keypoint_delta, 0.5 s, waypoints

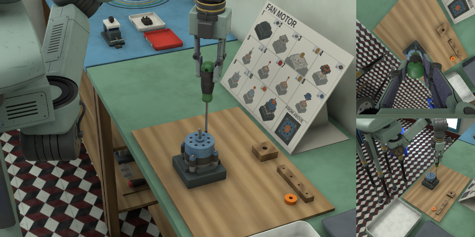R 71 584 1084, 0 100 0, 95 0 -31, 31. Base. Camera 864, 0 55 83, 100 0 0

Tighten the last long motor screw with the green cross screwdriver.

R500509500510499501490499500 B500500500
